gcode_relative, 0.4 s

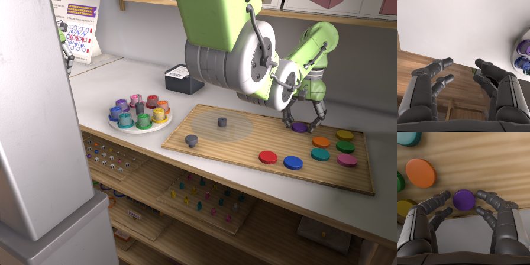R 596 -248 826, 0 0 -100, -3 100 0, 47, tips 19 -32 147, 18 32 147, -18 32 146, -18 -32 146. L 328 495 935, 0 0 -100, 23 -97 0, 40, tips 18 28 147, 18 -28 147, -18 -28 146, -18 28 147. Base. Camera -256 -385 1277, 74 43 -52, 51 -86 1

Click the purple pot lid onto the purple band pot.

T1 G91 G1 X-0.4 Y0.6 Z-5.6 A0.0 B0.0 C0.0 S46.5
T1 M100 (thumb) 0.0 0.9 0.1
T1 M100 (index) 0.0 -0.6 -0.3
T1 M100 (middle) 0.0 -2.5 0.4
T2 G91 G1 X0.0 Y0.0 Z0.0 A0.0 B0.0 C0.0 S40.2
